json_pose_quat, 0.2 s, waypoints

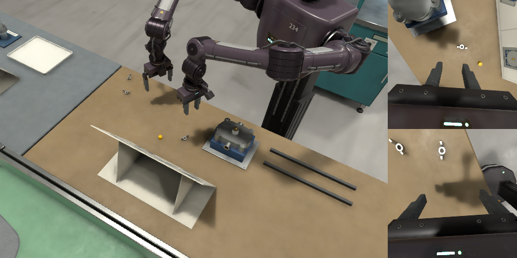R 465 -342 91, 0 0 -100, -100 2 0, 110. L 478 -82 166, 0 0 -100, 100 -1 0, 40. Base. Camera 1009 555 1088, -41 -47 -78, -80 60 5
{"right": {"position": [0.465, -0.342, 0.091], "rotation": [0.000, 0.701, -0.713, -0.002], "gripper": 0.110}, "left": {"position": [0.478, -0.082, 0.166], "rotation": [0.003, -0.711, -0.703, 0.000], "gripper": 0.040}, "base": [0.000, 0.000, 0.000]}

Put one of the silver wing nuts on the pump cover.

{"right": {"position": [0.466, -0.341, 0.091], "rotation": [0.001, 0.701, -0.713, -0.001]}, "left": {"position": [0.478, -0.081, 0.166], "rotation": [0.002, -0.711, -0.703, 0.001]}, "base": [0.011, 0.003, -0.043]}
